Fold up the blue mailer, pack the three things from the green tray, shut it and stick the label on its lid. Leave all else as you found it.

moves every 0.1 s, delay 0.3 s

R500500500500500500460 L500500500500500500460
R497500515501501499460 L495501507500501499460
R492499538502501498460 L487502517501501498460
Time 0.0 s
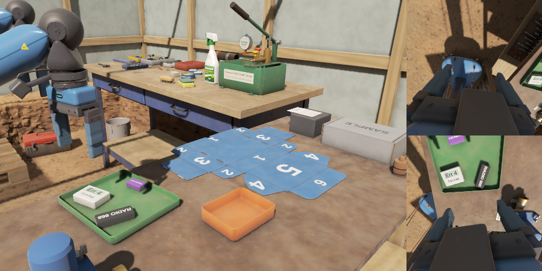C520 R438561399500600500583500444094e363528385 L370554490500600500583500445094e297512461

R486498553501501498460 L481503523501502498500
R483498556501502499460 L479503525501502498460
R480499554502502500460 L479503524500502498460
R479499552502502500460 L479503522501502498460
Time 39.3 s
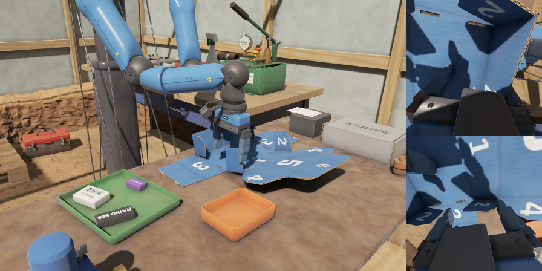C520 R519591461497600505564505424094e451539496 L516605501485598492436496577094e489551576

R484503518
R484506518
R485509517
R487512514
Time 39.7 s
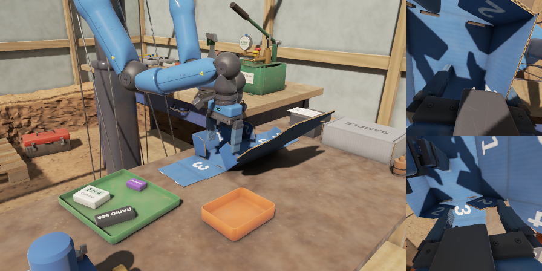C520 R514587467497600504564505424094e446543500 L516605501485598492436496577094e489551576

R490515510500499501500
R494517506497499498460
R496516504498500499500
hold
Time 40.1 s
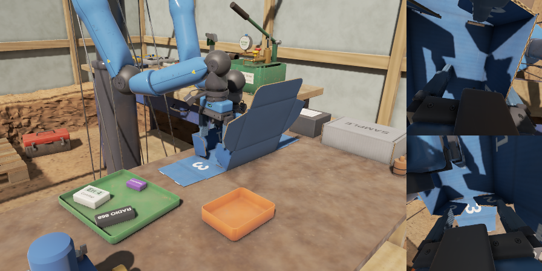C520 R509587474498600504564504424094e440546504 L516605501485599492436496577094e489550576

hold
hold
hold
L500503500
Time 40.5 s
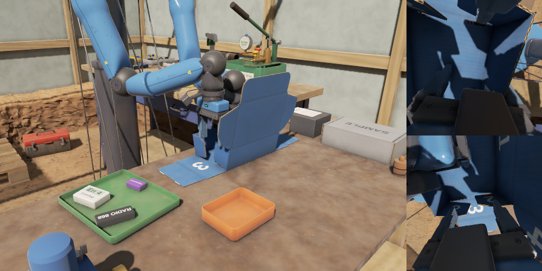C520 R507588476500600500565500424071e437548506 L516605501485599492436496577094e489551576

L503483498
L506460495501500504468
L509449494495499507500
L511454496490499511500
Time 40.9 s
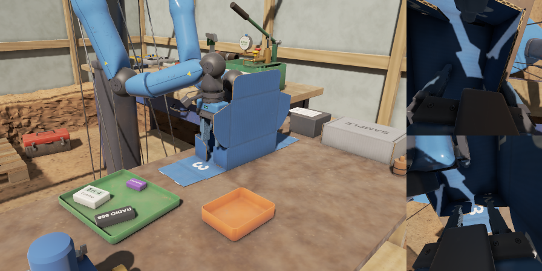C520 R507589475500600500565500424053e436548506 L516605501485599492436496577094e489551576

L517470500488499512500
L527486503488499512500
L540500506484499515500
L547507508482499517500
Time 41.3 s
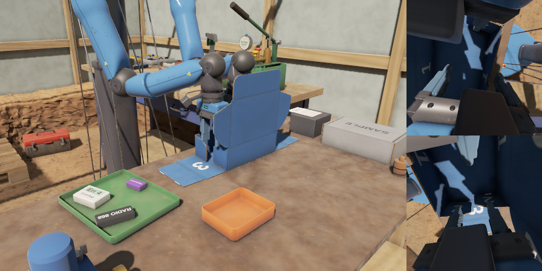C520 R507589475500600499565499424053e436549506 L520587499475596485436495577084e493549574

L532506507488499511500
L512502502
hold
L499500499
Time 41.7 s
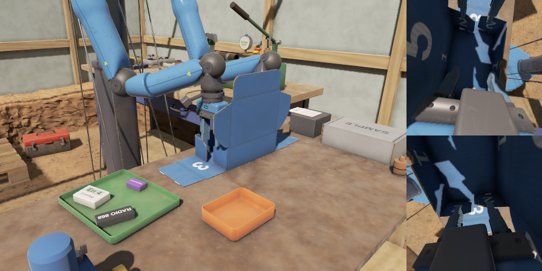C520 R507589475500600499565499424053e436549506 L535585502456582464436499577062e503547576

hold
L500501500500500500500
L501511500
L502527501
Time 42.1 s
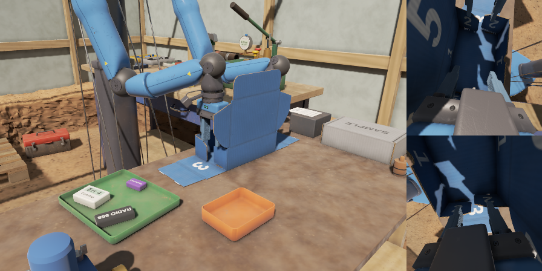C520 R508589476501600499565499424053e436548506 L538585503454579461435500576062e505547577

L502535501
L501532500
L501524500
L501517500
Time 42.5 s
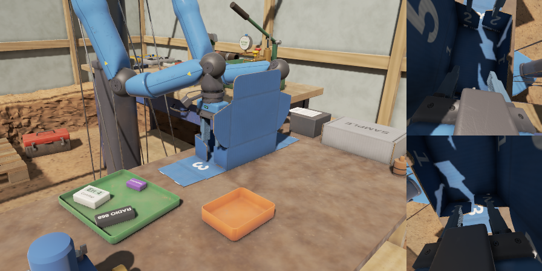C520 R508589476501600499565499424053e436548506 L538590503454579461435500576062e504547577

L501514500
L500514499
R491503496501505500460 L500512499
R479490487500515500460
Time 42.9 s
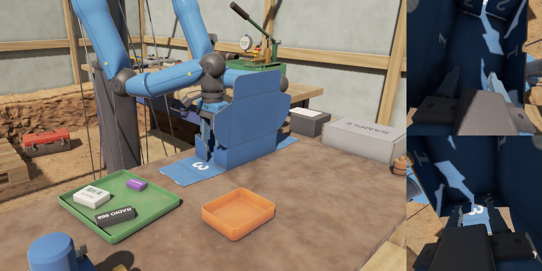C520 R508589476501600499565499424053e436548506 L539601503453579461435500576062e505547577

R473483478500526499460 L499509500500500502484
R472489474500535498460
R472499473500541498460
R471504474501542500470
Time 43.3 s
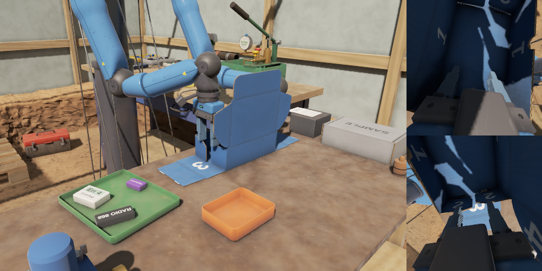C520 R503587473501600499557499418054e433549506 L539604503455581461435501576062e505547577

R471508474501542501500
R473514475502542502500 L498508500
R475519477502542502500
R477524479501542502500
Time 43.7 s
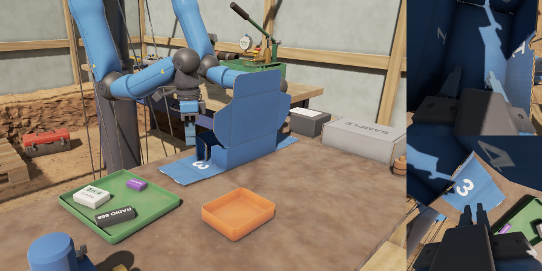C520 R491585463503600498510498400014e426551505 L539604503456581461435501576055e505547577

R481529482500535501500
R486533486500524500500
R492530491500513500500
R497523497500505500500
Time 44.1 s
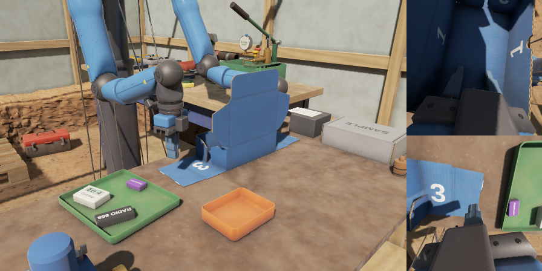C520 R478593452500600500442500419000e421552505 L539604503455580461435500576046e505547577

R501513499
R502506500
R502501499
hold
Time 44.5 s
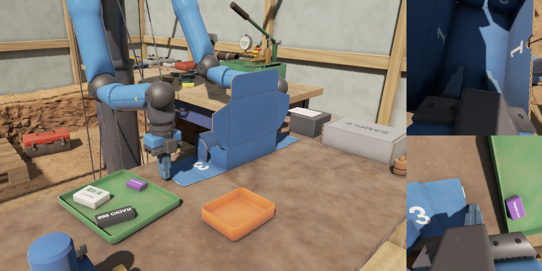C520 R473605448501600500424501435000e419553505 L539604503455580461435500576046e505547577

hold
hold
hold
R502500500
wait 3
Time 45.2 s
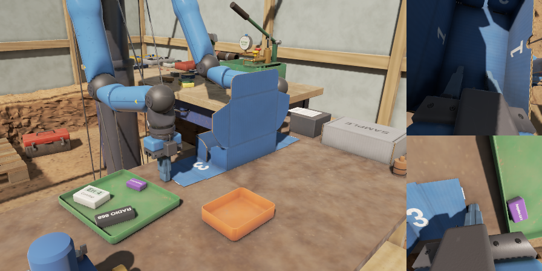C520 R473606448501600500424501435000e418553506 L539604503455580461435500576046e505547576

R504504499
R507506499
R508504501
R508501502
R506496502502500497500
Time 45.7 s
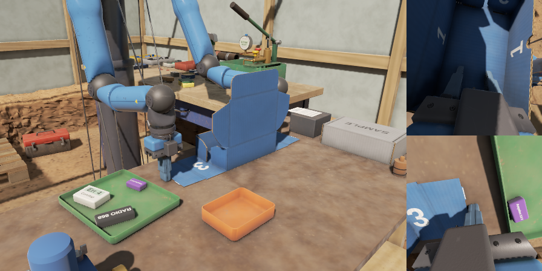C520 R474606448501600500424501435000e419553505 L539604503455580461435500576046e505547576

R506489502505500494500
R509481505509500490500
R512476508511499486500
R516480512512499486500
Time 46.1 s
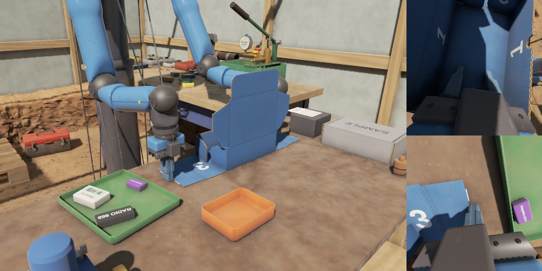C520 R475606449500600500424500435000e419553505 L539604503455580461435500576046e505547577

R518486514512500486500
R520483515510500486500
R519476515507501485540
R519473514502504485540
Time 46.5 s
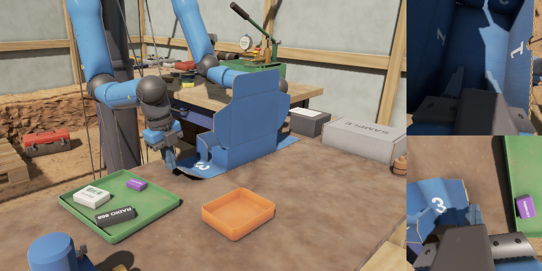C520 R479597451518597515426523437000e419552503 L539604503455580461435500576046e505546576

R519476515497506485540
R521479517493507485540
R523483518492509486540
R525491520493509486532
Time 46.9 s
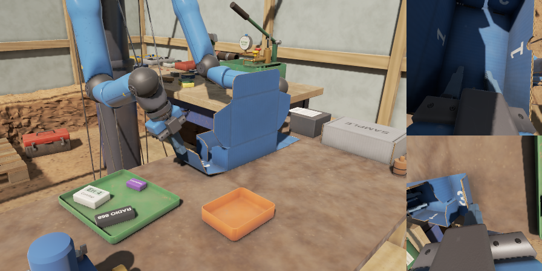C520 R486587457539589523432544442003e416553505 L539604503455580461435500576046e505547577

R525499520494508486500
R523506519495507488500
R521511517496507490500
R519514515495506494500
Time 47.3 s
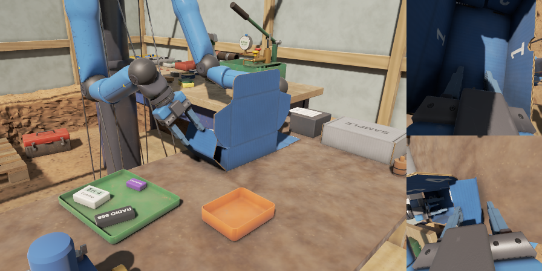C520 R495580466559580507435553445061e408555517 L539604503455581462435500576046e505546576

R516515511493505498500
R513515506493502502500
R513514501494500505500
R516510500492500509500
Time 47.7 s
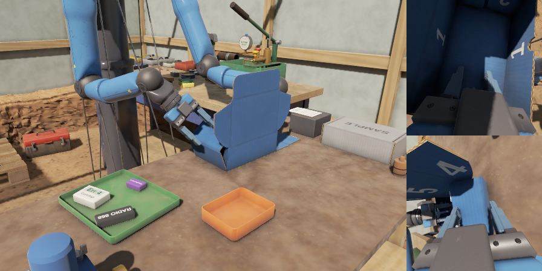C520 R504583474571570494438558447064e400555524 L539604503455581462435500576046e505546576

R518505500490500513500
R515508498489500515500
R512513495488500514500
R507518492488500514500
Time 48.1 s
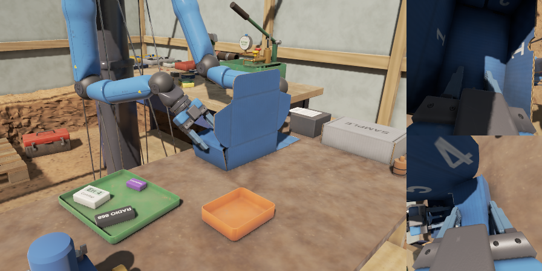C520 R510587476566573484433548443064e401555522 L539604503455581462435500576046e505546576

R503520489488500514460
R498520484489500514460
R492520482490500513460
R494513487494500508500
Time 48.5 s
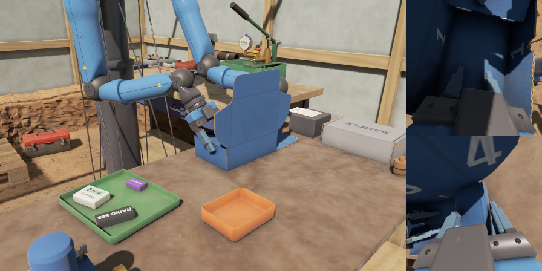C520 R514592474550582470426522436064e411555518 L539604503455581462435500576046e505546576

hold
R501501498500501500460
R501501499500501500462
hold
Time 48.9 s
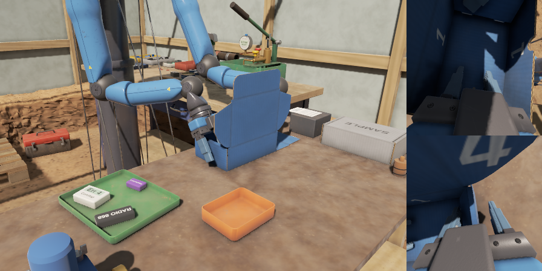C520 R512599468536584459424501434053e416554516 L539604503455581462435500576046e505546576

hold
hold
hold
hold
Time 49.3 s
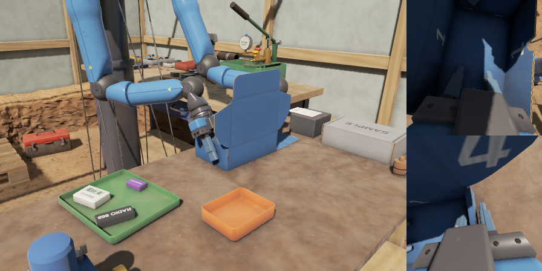C520 R512599468536584459424500435024e416554516 L539604503455581462435500576046e505546576

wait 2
R501508499500499500506
R502516499
R501525499
R501532499 L498504499
R501530499501499501506 L500483499
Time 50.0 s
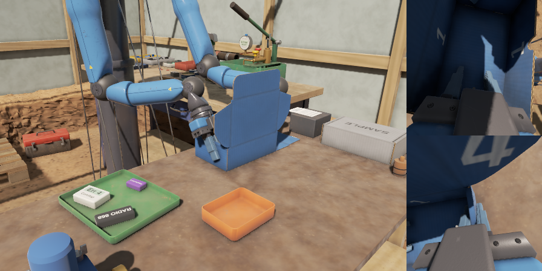C520 R513600468535584458424500435012e416554516 L539604503455581462435500576045e505546576

L503460498499498501496
L508453499504488500500
L513460504510478500500
L522474512513472500496
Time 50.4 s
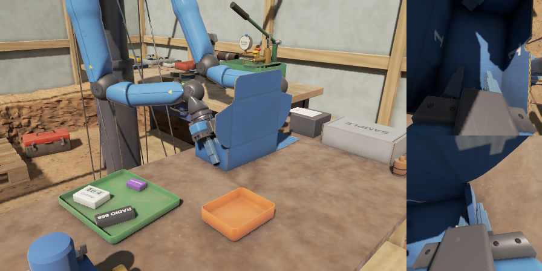C520 R513603468535584458424500435014e417554516 L538601504454580462436499577046e505546576

R501520499 L532487520514469500500
R501515499 L538495527516467500496
R501509499 L542499530517465499500
R502508499 L543503531518464499496
